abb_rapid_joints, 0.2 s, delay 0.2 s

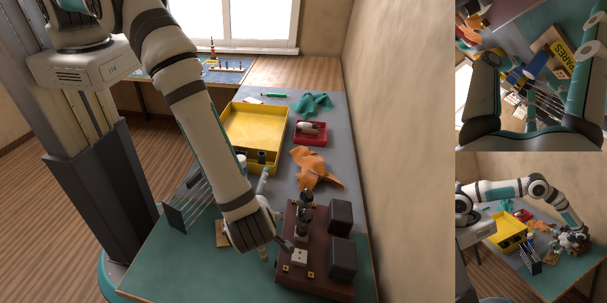R joints 31 79 67 -148 -68 -64, 550 -152 101, -13 66 -74, -98 -19 0, 66, tips 0 -40 147, 110 -36 131, 24 34 146, -24 33 146, -113 -36 129. Torso joints 871. Base. Camera 636 -552 632, -26 74 -62, 96 29 -6
MoveAbsJ [31.4,79.1,67.4,-147.6,-68.4,-64.1], vmax, fine, tool0;
g_MoveTo 65.9;
Set_thumb [0.0,-40.4,146.7];
Set_index [110.4,-35.9,131.5];
Set_middle [24.5,33.6,146.4];
Set_ring [-23.9,33.3,146.4];
Set_little [-112.8,-36.2,129.4];
Set_torso [870.6];
Set_base [0.0,0.0,0.0];

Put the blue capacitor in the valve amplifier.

MoveAbsJ [30.4,80.8,67.4,-146.5,-66.6,-64.8], vmax, fine, tool0;
g_MoveTo 51.1;
Set_thumb [0.0,-32.0,146.7];
Set_index [112.5,-36.5,129.4];
Set_middle [19.8,27.2,146.4];
Set_ring [-19.1,26.8,146.4];
Set_little [-112.2,-36.2,129.7];
Set_base [-0.1,-0.2,0.0];
